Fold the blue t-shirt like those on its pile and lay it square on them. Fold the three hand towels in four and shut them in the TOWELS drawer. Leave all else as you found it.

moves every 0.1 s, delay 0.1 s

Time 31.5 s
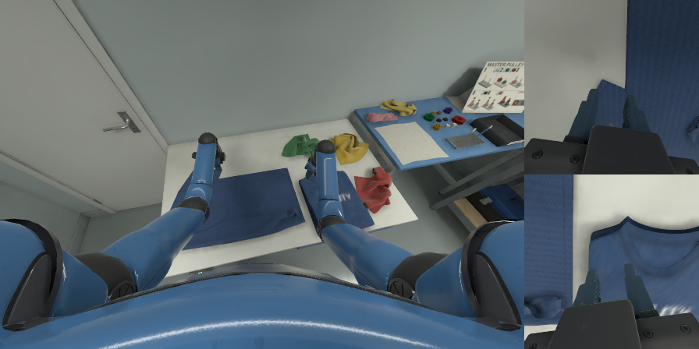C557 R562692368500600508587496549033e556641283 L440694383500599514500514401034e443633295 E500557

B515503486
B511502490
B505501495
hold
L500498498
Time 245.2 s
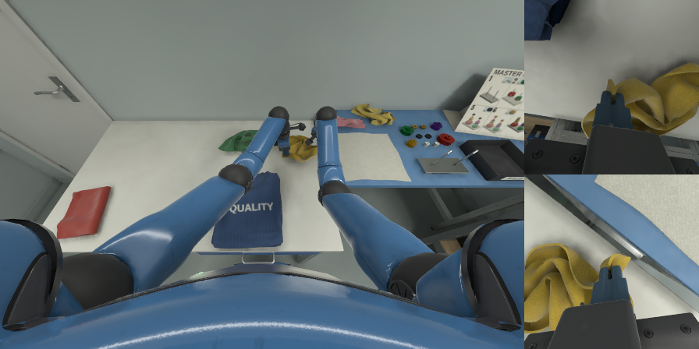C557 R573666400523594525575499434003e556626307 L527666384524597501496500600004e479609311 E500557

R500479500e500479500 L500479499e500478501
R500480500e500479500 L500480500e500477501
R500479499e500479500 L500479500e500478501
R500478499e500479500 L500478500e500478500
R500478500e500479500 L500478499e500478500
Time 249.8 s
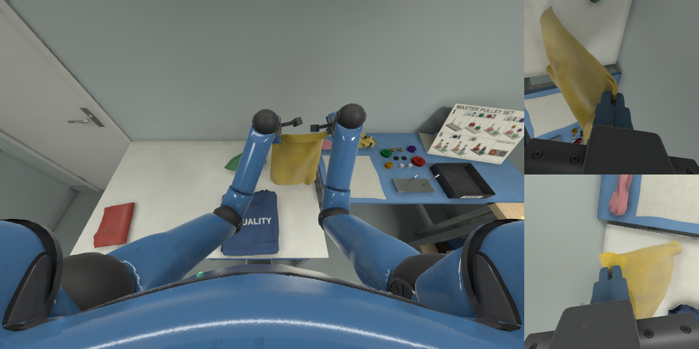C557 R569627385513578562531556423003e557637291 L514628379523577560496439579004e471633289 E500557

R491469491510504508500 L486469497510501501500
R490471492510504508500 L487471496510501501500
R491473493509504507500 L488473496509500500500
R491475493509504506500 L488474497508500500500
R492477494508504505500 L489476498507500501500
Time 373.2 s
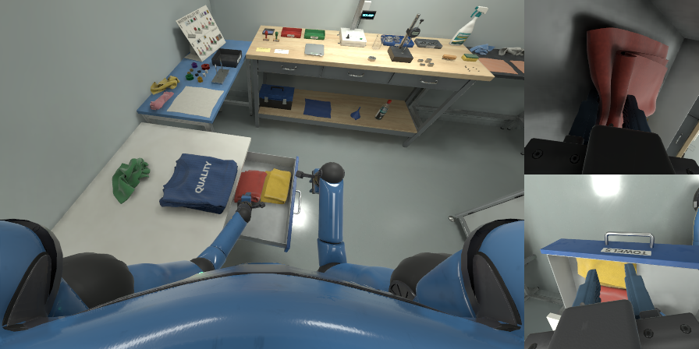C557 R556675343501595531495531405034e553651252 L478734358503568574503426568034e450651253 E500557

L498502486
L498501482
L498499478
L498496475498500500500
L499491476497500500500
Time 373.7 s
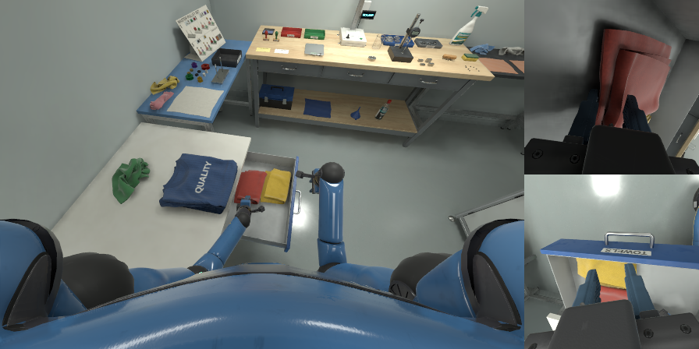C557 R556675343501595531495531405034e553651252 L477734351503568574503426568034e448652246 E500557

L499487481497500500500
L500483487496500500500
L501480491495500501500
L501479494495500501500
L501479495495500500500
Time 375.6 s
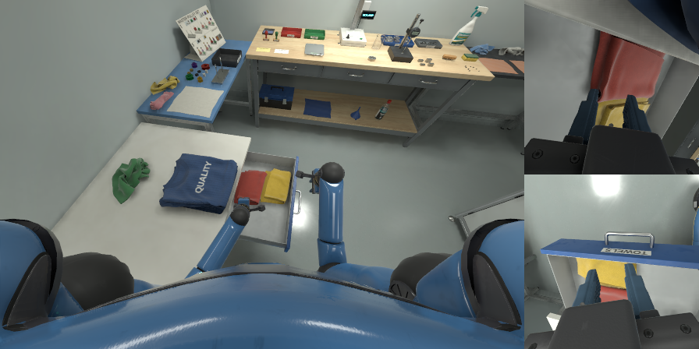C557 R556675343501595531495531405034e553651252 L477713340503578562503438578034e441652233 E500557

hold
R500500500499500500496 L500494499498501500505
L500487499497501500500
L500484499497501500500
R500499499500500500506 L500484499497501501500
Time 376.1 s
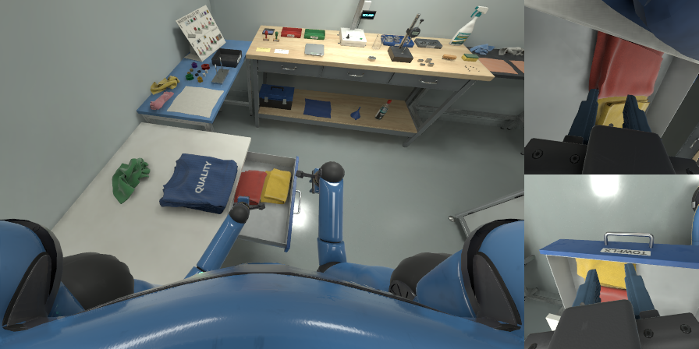C557 R556675343501595530495530405032e553651252 L478710340503580560504440580034e442652233 E500557

L500483499497501501505
R500500500 L500481499497501500497
L500480498496501500500
L500479498496501501500
L500478497495501501507
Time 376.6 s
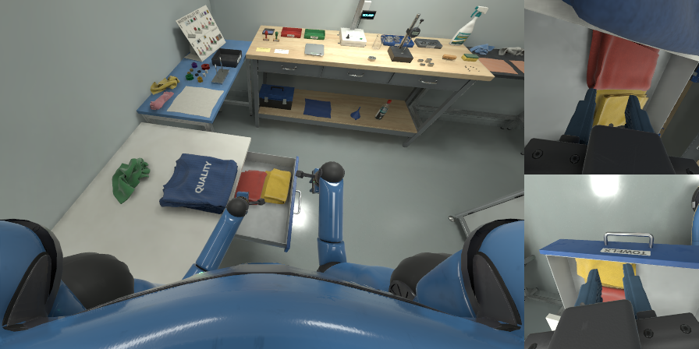C557 R556675343501595530495530405030e553651252 L478700339504584554506445584037e442652234 E500557

L499477496494501500500
L499476496494502500500
L499477496494502501500
R497501499501500500500 L498479495494502502500
R494503499 L497480494494503503500
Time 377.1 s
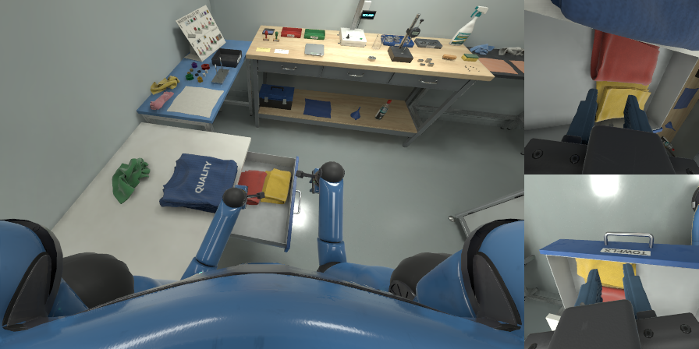C557 R556675343501595530495530405030e553651252 L477687336504589545510455589036e444652238 E500557

R492504499502500500500 L492481492495504506500
R491504499 L486482490496505508500
R490504498502500500500 L478482488496505509500
R490505498502500500500 L471481486496505510500
R489506498502500500500 L463482484496506511500
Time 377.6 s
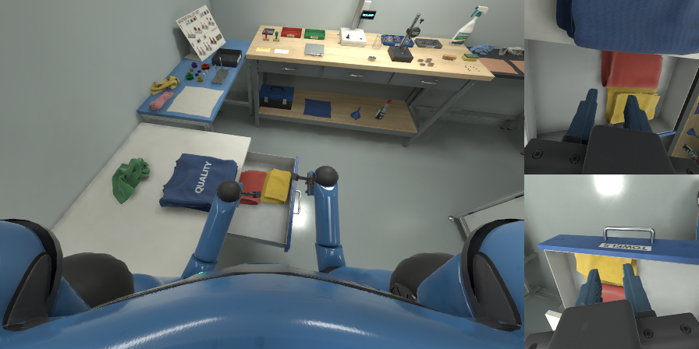C557 R551677342501594533495534406030e553652249 L469677331496593537522465591036e445652240 E500557

R487508499502500500500 L456483484495507512500
R485509498503500500500 L451485485495507512500
R484509498503500500500 L448487486496506512500
R483511498504500499500 L447490489496506512500
R482512498504500500500 L447493493495507512500
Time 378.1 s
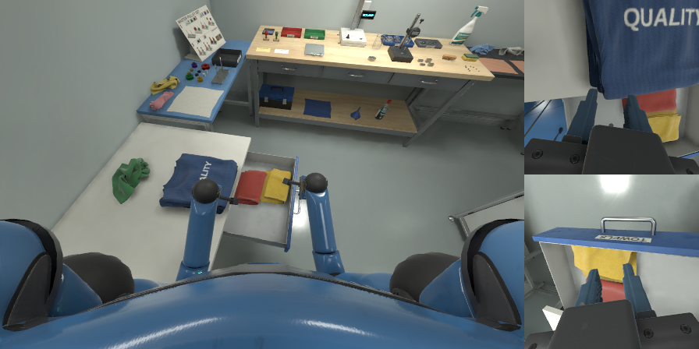C557 R543682341502592538495538408030e553652244 L444668323481593531540479589036e444652236 E500557

R482513499504500500500 L450496498496506510500
R481515499504500500500 L453498503497506506500
R481517499505500500500 L454500505498506504500
R481518499505500500500 L453500506498505503500
R482518499505500500500 L452500507498505502500
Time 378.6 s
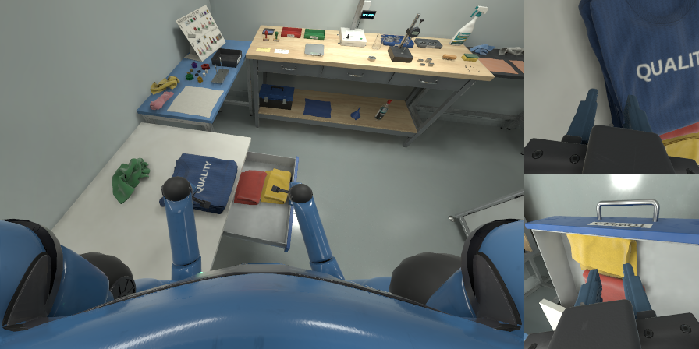C557 R533690341502589546496546411030e554652239 L418667322473592528553490584036e446652237 E500557

R482518499505500500500 L452500507499505502500
R483520500505500500500 L453500508499505502500
R485520501505500500500 L454500508499504502500
R487520501506501500500 L454500509499504502500
R488521501506501500500 L456500509498504502500
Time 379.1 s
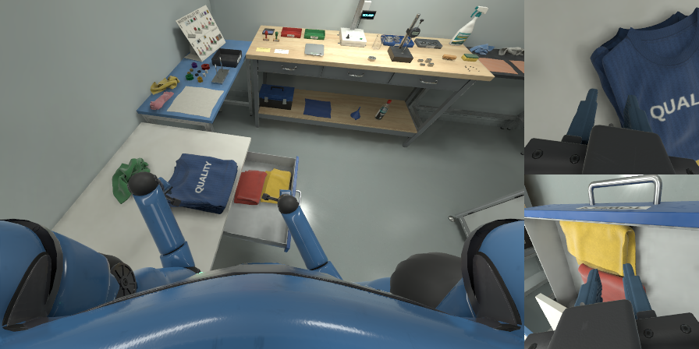C557 R523701341503584554495554416030e555652237 L392667326474592528560493579036e442652247 E500557

R488521501505500500500 L458499508498504501500
R489519501505500500500 L460499508499504501500
R491518501505500500500 L463500508499503502500
R492518501505500500500 L465500508499503502500
R493518501504500500500 L467499508499503501500
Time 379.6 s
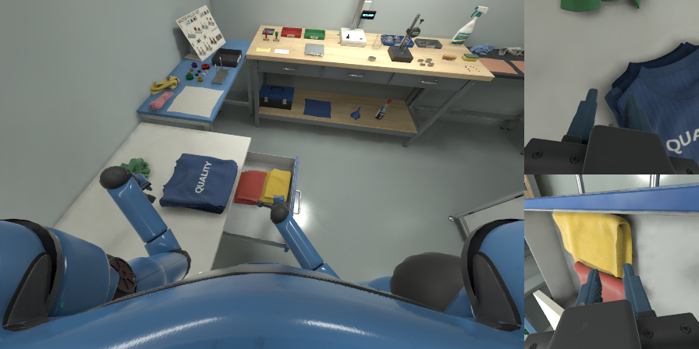C557 R518712341504578562495562422030e556652237 L370667331474593527566497575036e431649258 E500557

R493516501504500499500 L470499507500503501500
R495514501504500499500 L473499507500502501500
R496513501503500500500 L475499506499502501500
R497512501502500500500 L477499506
R497510500502500500500 L479500505500502501500
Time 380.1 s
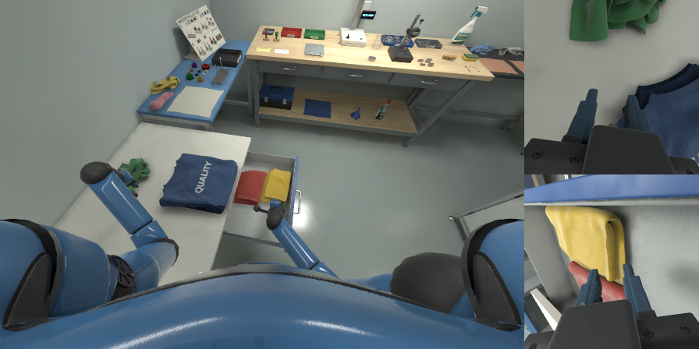C557 R515721342505574567495567426030e554652239 L355667334474593527570499571036e421645266 E500557

R497509500502500500500 L481500505
R498508500502500500500 L482499505499501500500
R498507501502500500500 L482499505499501501500
R498506501 L484499504500502501500
R499504500 L491500502
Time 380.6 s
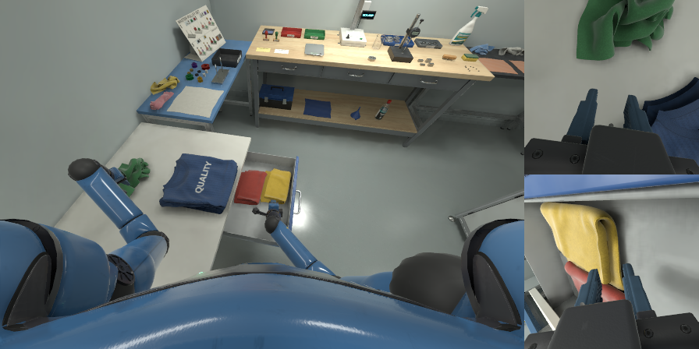C557 R513726342505571570495570429030e553652241 L344667337474593527572500569036e414641270 E500557

hold
hold
hold
hold
R500501502500500500504
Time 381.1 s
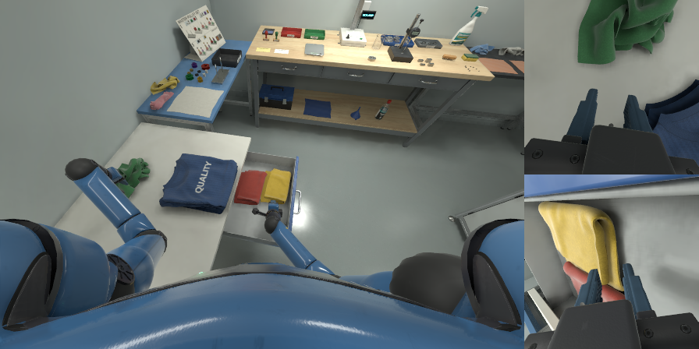C557 R513726342505571570495570429030e553652242 L343667338474593527573500569036e412640271 E500557

R499503504
R498504506
R498504508500501500500
R497505510499501500500
R497507511
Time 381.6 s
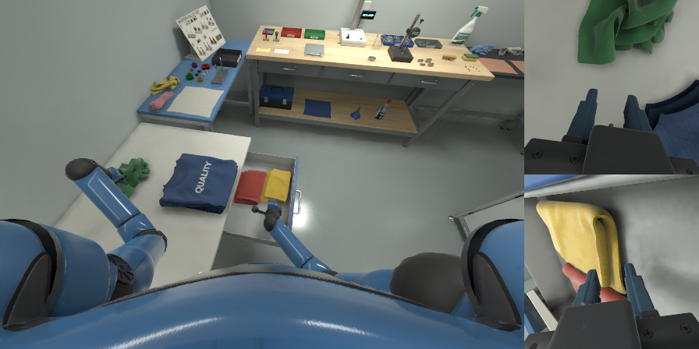C557 R512728346506571570495570429034e551652245 L343667338474593527573500569036e413640271 E500557

R497508514498500501500
R497509516
R497508518499500500500
R498508517499500500500
R499507517
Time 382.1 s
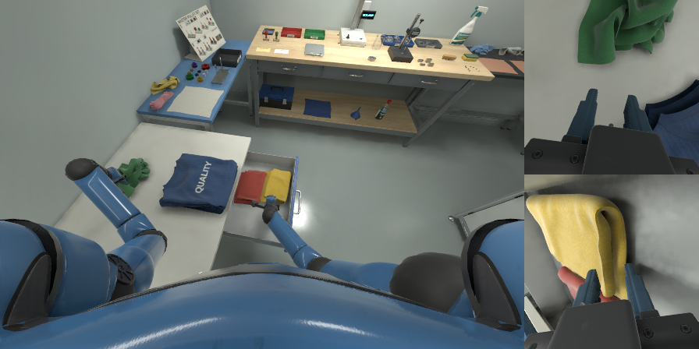C557 R511733354505573568494568427034e545651254 L343667338474593527573500569036e413640271 E500557

R499506516499500500500
R500504513
R501504513
R502505514
R503505513
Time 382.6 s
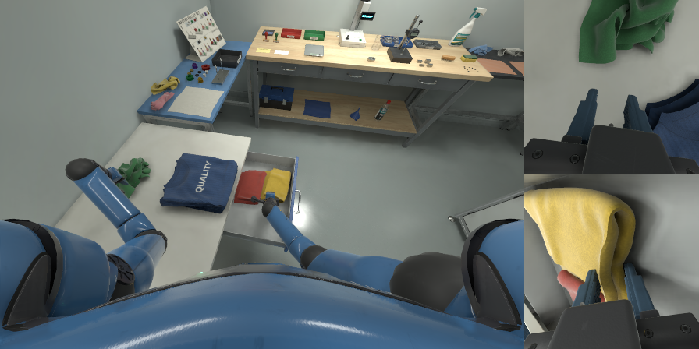C557 R510735361505575566494567426034e541649264 L343667338474593527573500569036e413641272 E500557

hold
R503505510
R500502502500500500500
hold
hold
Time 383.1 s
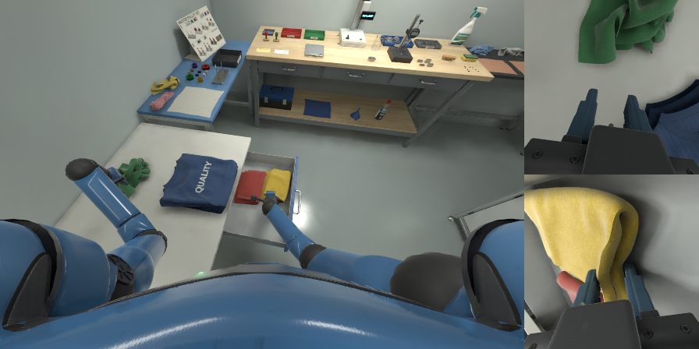C557 R510735361505576564494565424034e541649264 L343667338474593527573500569036e413641271 E500557

hold
hold
hold
R501500501
hold
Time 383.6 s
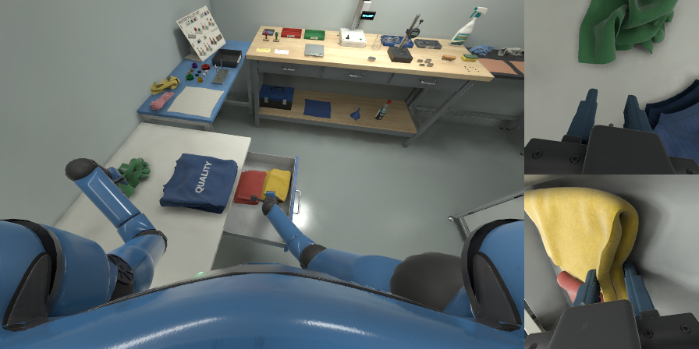C557 R510735361505576565494565424034e541649264 L343667338474593527573500569036e413640271 E500557

R500499500501500500505
R499498497500500500500
R499497494499500500500
R499495492498500500500
R499494492497500500504
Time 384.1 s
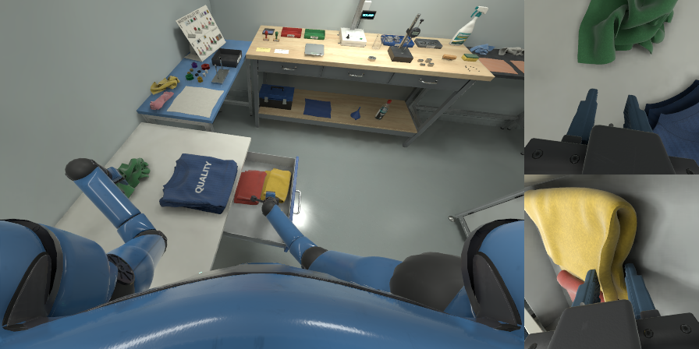C557 R510734359505577564494564424039e542649261 L343667338474593527573500569036e413640271 E500557

R499493495494500501497
R500493497492500501500
R500493498490500501500
R499494499488500501500
R499493501488500501500
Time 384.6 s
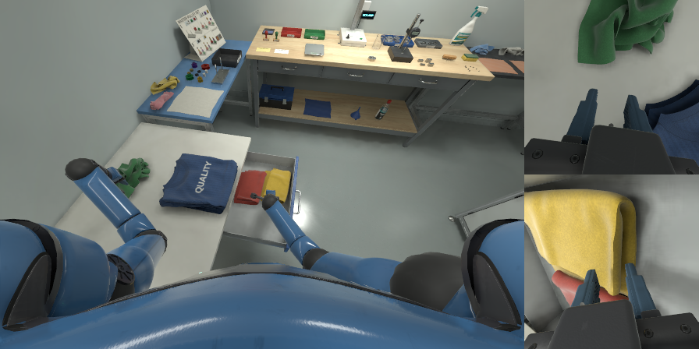C557 R510730357504585553493553415036e543649260 L343667338474593527573500569036e413640271 E500557

R500494502489500501500
R500496503491500501500
R500497503493500500500
R501498503495500500500
R501498503496500501500
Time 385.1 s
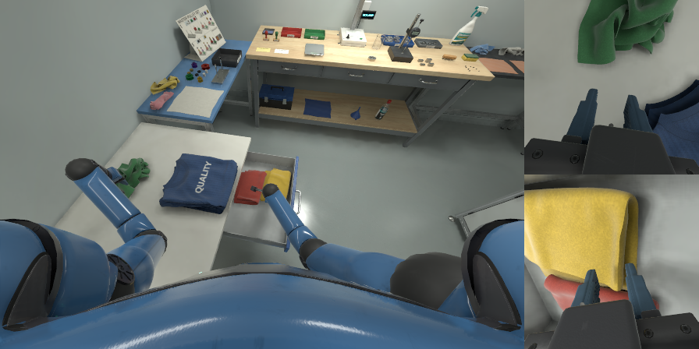C557 R509727358503593537493537408036e541647267 L343667338474593527573500569036e413640271 E500557

hold
hold
hold
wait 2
R499501500499500500500
R499503500498500500500
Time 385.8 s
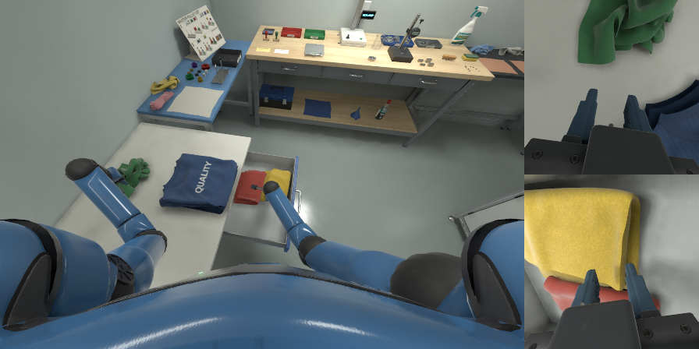C557 R510727359502594535493535406036e540647269 L343667338474593527573500569036e413640271 E500557

R500504501498500500500
R500505501497500500500
R499505501497500500500
R499505501497500500500
R499506500497500500500
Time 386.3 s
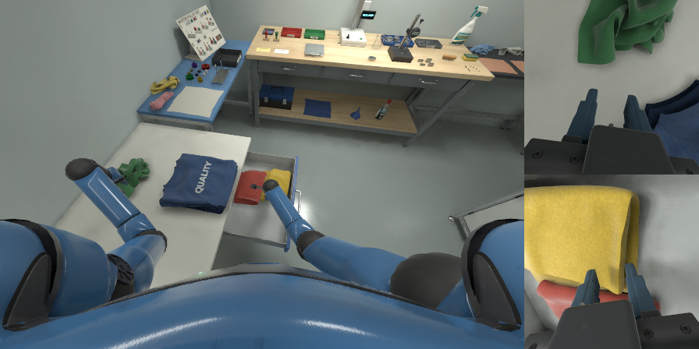C557 R509730359502595530493530405036e539645273 L343667338474593527573500569036e413640271 E500557

R499505500497500500500
R499505500497500500500
R499505501497500500500
R499505501497500500500
R500505500497500500500
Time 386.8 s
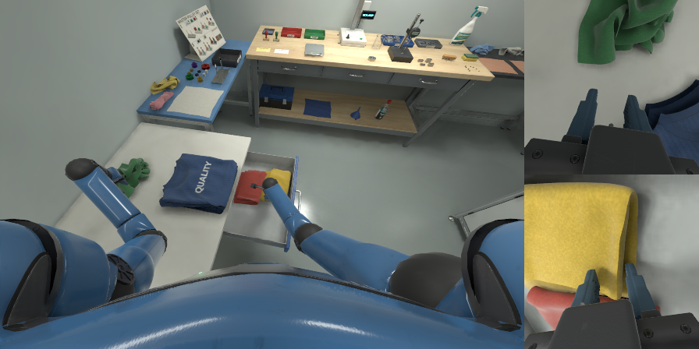C557 R509733359502597524493524403036e537643278 L343667338474593527573500569036e413640271 E500557

R499505501497500500500
R499505500497500500500
R500503500
R500502500499500501500
hold
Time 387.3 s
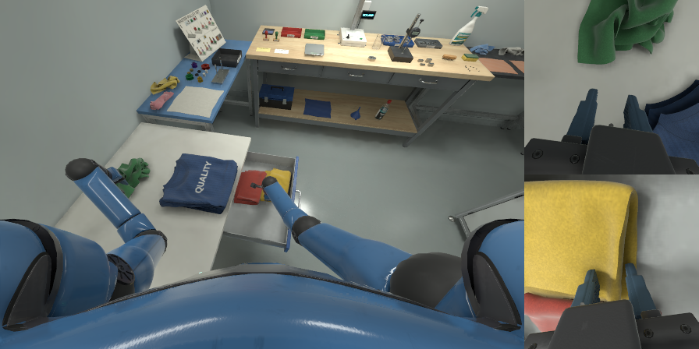C557 R508736359502598520493520402036e535640283 L343667338474593527573500569036e413640271 E500557

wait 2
R500500500500500500497
hold
L500500500
R500501500500500500496
R500501500500500500508
R500500500500500500497
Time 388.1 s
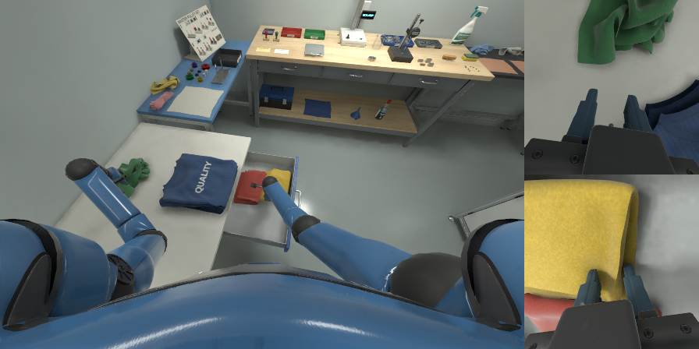C557 R508736360502598519492520402032e535640284 L343667338474593527573500569036e413640271 E500557

hold
hold
R500500500500500500496
hold
R500500499499500500497
hold
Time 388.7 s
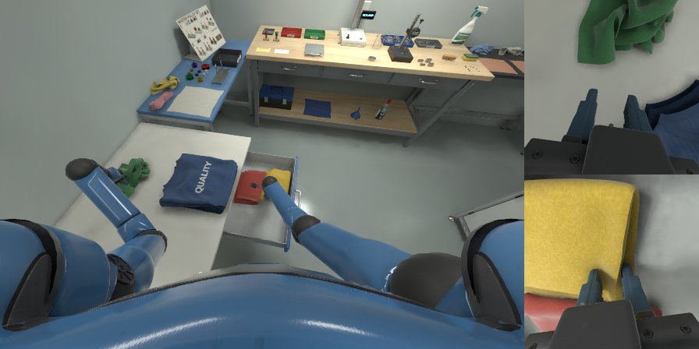C557 R508736360502598519492520402025e535640284 L343667338474593527573500569036e413640271 E500557

R501501500500500500497
hold
R500500499500500500497
hold
R500501500500500500497
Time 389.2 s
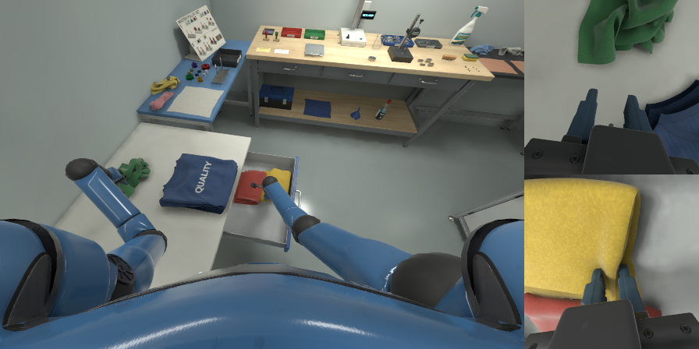C557 R508736360502598519492519402020e535640284 L343667338474593527573500569036e413640271 E500557

hold
R500500500500500500497
hold
R501501499500500500497
hold
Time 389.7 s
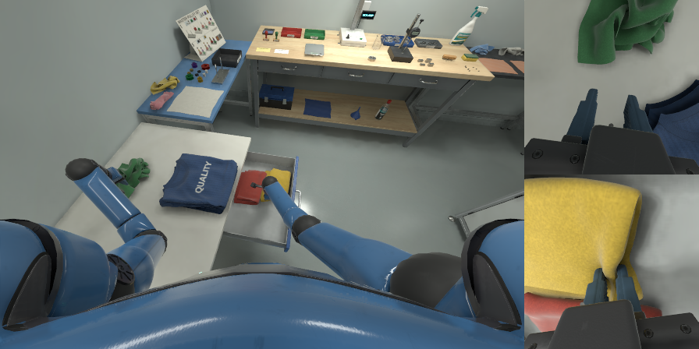C557 R508736360502598520492520402014e535640284 L343667338474593527573500569036e413640271 E500557

hold
R500501500
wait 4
R500499499500499500496
R500497499501498500505
R499495498502498500500
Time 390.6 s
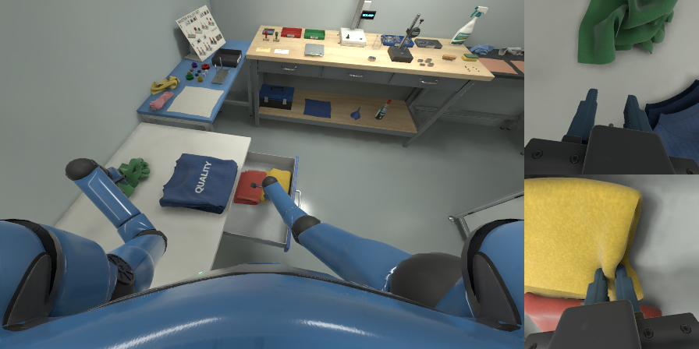C557 R508735360502598520493520402014e535640283 L343667338474593527573500569036e413640271 E500557

R498494497503498499505
R497494497504497499500
R496494496504497500505
R495496496505496500500
R494498495507495500500
